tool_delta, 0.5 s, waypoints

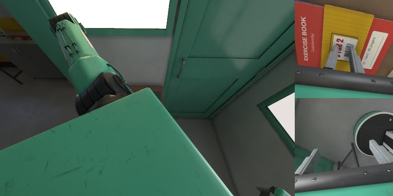R 454 603 -106, 0 100 -1, -77 -1 -64, 110. L -339 744 598, 0 100 0, 8 0 -100, 25. Base. Head 60 54. Camera 783, 0 81 58, 100 0 0

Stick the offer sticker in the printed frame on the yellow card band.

R500500500500500500500 L499499485500500500513
